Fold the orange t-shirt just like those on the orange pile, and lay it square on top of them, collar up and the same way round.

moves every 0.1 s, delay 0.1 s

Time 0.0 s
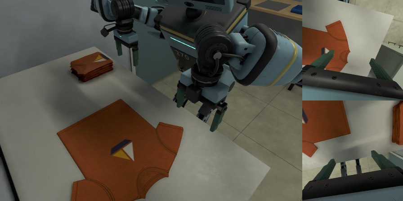C542 R474609439499600500435500576110e438568506 L533599342501600500565500424110e606565346

hold
B505500500
B516500500
B526500500
B527500500
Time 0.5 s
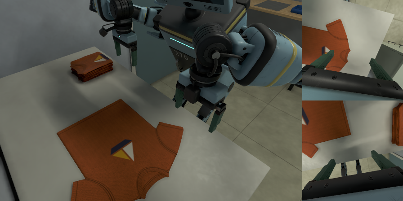C542 R471609437499600499435500576110e436568504 L530599340500600500565500424110e604565344

B517500500
hold
hold
hold
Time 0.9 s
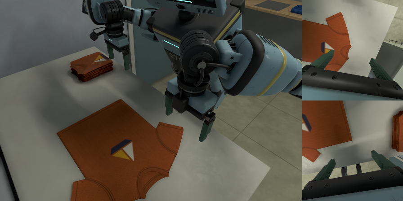C542 R466609432500600500435500576110e430568499 L525599335501600500565500424110e598565339

hold
hold
hold
hold
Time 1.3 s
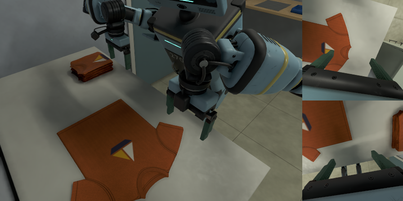C542 R466609432500600500435500576110e430568499 L525599335501600500565500424110e599565340

R495501495500502500500 L496502498500502500500
R490503489500505500496 L490505495500505500496
R487505486500507500500 L487507493500507500500
R485505485500508500496 L486507492500508500496
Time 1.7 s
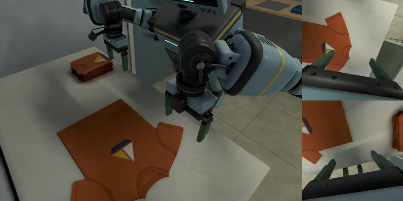C542 R464610429500600500439500579106e430569498 L523601334501600500562500421106e597565339

R483506482500509500500 L484508491500510500500
R482507480500511500496 L482510491500511500496
R480508479500512500500 L481511490499511500500
R478508478500512500497e503501488 L480512489499512500497
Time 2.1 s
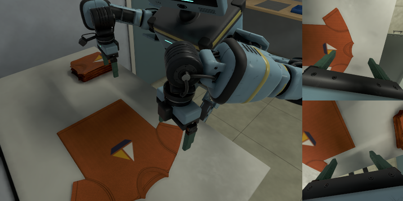C542 R456612421500600500451500587100e431570494 L515604330501600501549500413100e590566339

R478509477500513501500 L479513489500514500500
R478510476500515501495 L479515489500515500495
R478512476499516500500 L479516489500515501500e481504501
R477513476499516500496 L479517488500516501496
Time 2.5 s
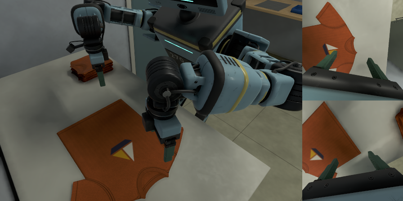C542 R446617411500600501471499596092e432572487 L506610326501600500530500405092e581569338

R477514477500516501500 L479518489499517500500
R479515477500516501495 L479519489499517500495
R480516478500517500500 L481519490500517500500
R481516479499518500496 L482520490500517500496
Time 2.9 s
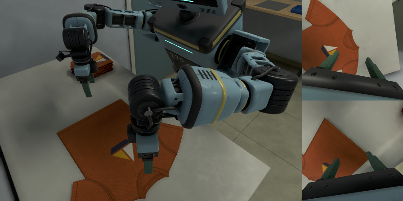C542 R437623401500600500495500600083e435575479 L497618321501600500505500400083e572572339

R482518481499518500500 L483521491499518501500
R483518482500517501495 L484522492499518501495
R485518484500517501500 L486521493500517500500
R486518485500517500496 L487522493500517500496
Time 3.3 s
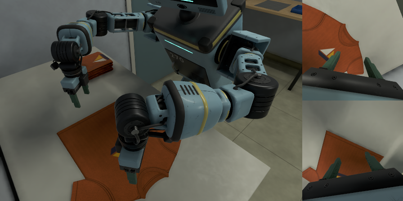C542 R429630393500600500521500598074e438580470 L490627317500600500478500402074e564577340

R487519487500517500500 L488522494500517500500e486508505
R490519489500516501496 L489521495499516500496
R492518491500515501500 L492520496499515500500
R492517491499514500497 L493520497500515500497
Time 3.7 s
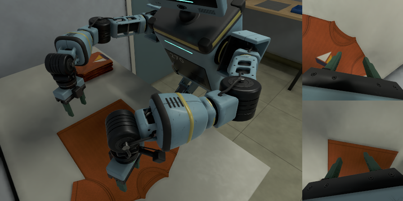C542 R424638388500600501545500589066e442585463 L485637315500600500455500411066e557581342

R494518492499514500500 L494520497500514500500
R495517495500513500497 L495519498500513500497
R496515496500512500500 L496517499500512500500
R497515496500511500500 L497515499500511501500
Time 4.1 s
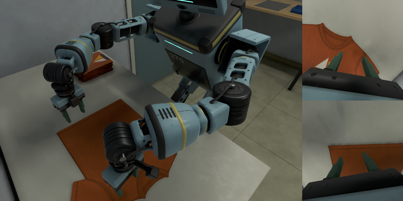C542 R421646385500600500562500578060e445590458 L483645314501600500438501422060e553587343

R497513497500510501500 L498514499500509501500
R498512498500508501496 L499513499500508500496
R499510499500507500500 L499511500500507500500
R499508499500506500500 L499509500499506500500
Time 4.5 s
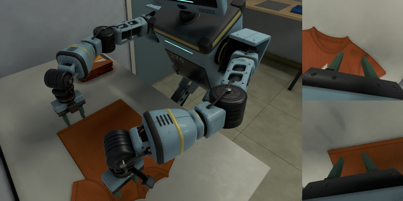C542 R420651383500600500573500569056e448593456 L482651313500600500427500431056e552590344

R500504499 L500505499
L500502500500501500500
L500500500
hold
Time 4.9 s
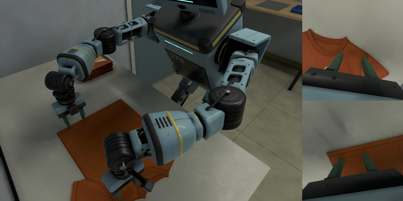C542 R420653383500600500575500566056e448594455 L481653313500600500424500435056e552592344

R499500500
R499502500 L500502500
R498504500 L500504500
R497505499 L500507499
R496507499 L500508499
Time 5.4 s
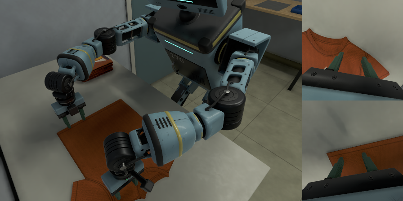C542 R420654383500600500575500566056e448595455 L481654313500600500425500434056e552592344

R497509499 L500509500
R497509499 L500509500
R498509499 L500509500
R499509499 L500508500
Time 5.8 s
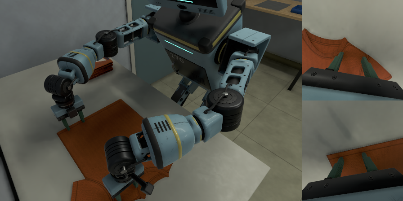C542 R418657383500600500575500566056e451597453 L481657313500600500425500434056e552594344

R499508500 L500507500
R499506500 L500505500
hold
L499502499
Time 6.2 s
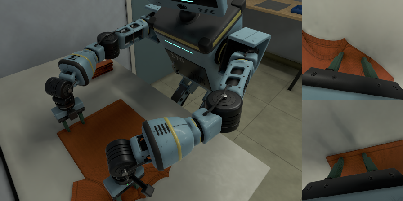C542 R418659383500600500575501566056e452599452 L482660313500600500425500434056e551596344

hold
hold
R499504500500500500493 L500502499500500500493
R499503500500500500490 L499502499500500500490
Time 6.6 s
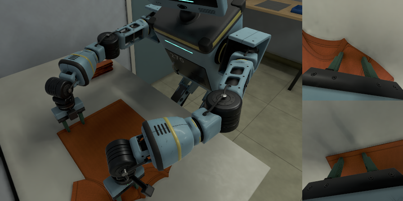C542 R418659383500600500575501566056e452599451 L482660313500600500425500434056e551596344

R500503500500501499490 L499502499500500500494
hold
R500503501501500500500
R500503501501500500495 L500502500500500500494
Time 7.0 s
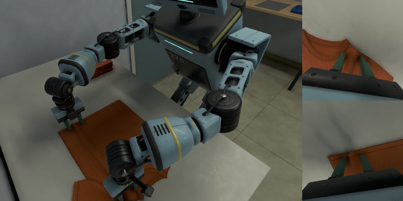C542 R418659382500600499576500565042e452599452 L481660313500600500425500434043e551596344

hold
hold
hold
R500503500500500500493 L500502499500500500493
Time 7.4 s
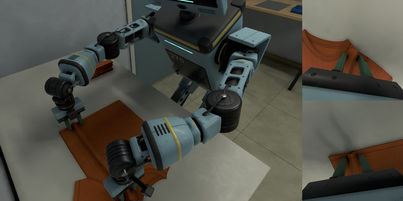C542 R418659383500600500576500565037e452599451 L481660313500600500425500434037e551596344

hold
hold
hold
R499503500500500500494 L500502500499500500494
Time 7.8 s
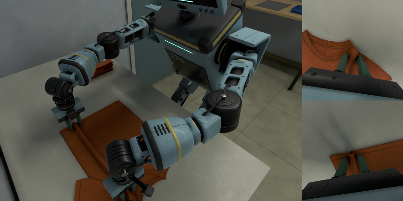C542 R418659382500600499576501565031e452599452 L481660313500600500425500434030e551596344

hold
R500503501
hold
hold
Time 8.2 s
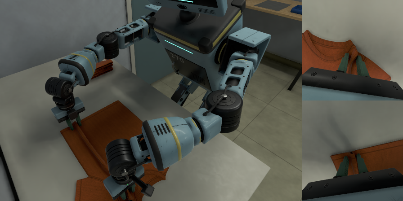C542 R418659383499600499576501565025e451598452 L482660313500600500425499434024e551596344

hold
R500503500501500499493 L499502499500500500494
hold
hold
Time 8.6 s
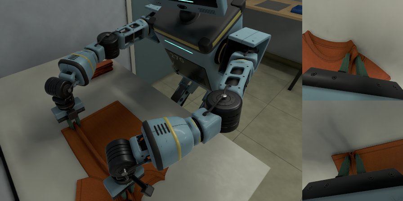C542 R418659383500600500576500565018e452599452 L481660313500600500425500434018e551596344

hold
R500503500500500500494 L500502500500500500493
hold
L500502499
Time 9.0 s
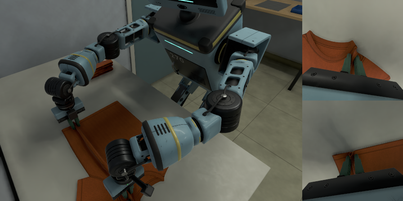C542 R418659383500600500576500565012e452599451 L481660313500600500425500434012e551596344

hold
R499503500500500500494 L500502499500500500494
R499503500500500500494 L500502499500500500494e500496501
Le500496501
hold
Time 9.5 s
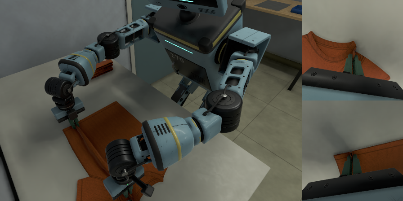C542 R418659382500600499576500565005e452598451 L481660313499600500425499434005e551595344

hold
hold
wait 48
R499499500500500501500 L500497500499500500500
R499494501499500502500 L499493500499500501500
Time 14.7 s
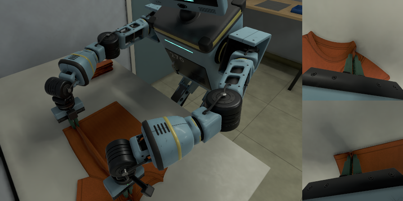C542 R418659382500600499576500565005e452598451 L481660313499600500425499434005e551595344

R499489501498500502500 L499488500498500502500
R498485501498500502500 L499485500498500503500
R499483500497500503500 L499483500498500503500
R498482500497500503500 L498482500497500503500
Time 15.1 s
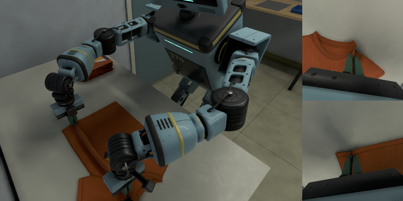C542 R417654383497600497575505565005e448595455 L481655313496600497425495435005e554592343

R497481501497500503500 L497480501497500503500
R497479501497500504500 L497479501497500504500
R497477502496500504500 L497478501496500504500
R496477502496500504500 L496477501496500504500
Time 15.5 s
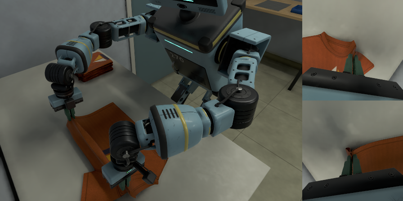C542 R416646383491599492575512565005e443590461 L480646313491599492425488435005e557588341

R495476502496500504500 L495475502496500505500
R494474501496500505500e495481510 L494475502496500505500e508486499
R494473502496500505500 L494473501496500505500
R493473502496500505500 L492473502496500505500
